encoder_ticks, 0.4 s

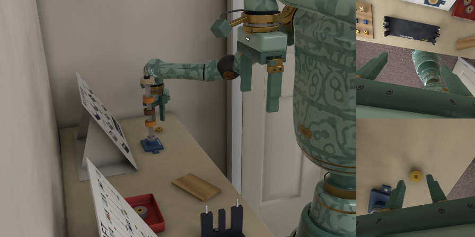R joints 40 36 4 50 63 -112 -116, 478 -560 50, -1 -1 -100, -79 -61 1, 44. L joints 123 57 -94 108 156 -128 100, 420 278 419, 1 -1 -100, 1 -100 1, 110. Torso joints 367. Base. Camera 722 959 671, -20 -91 -37, -97 23 -4
2507,2457,2088,2615,2761,772,729,44,3442,2693,979,3280,3822,589,3182,110,367,0,0,2048

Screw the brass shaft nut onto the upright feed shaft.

2520,2450,2060,2535,2719,877,665,44,3442,2693,979,3280,3822,589,3182,110,367,0,0,2048
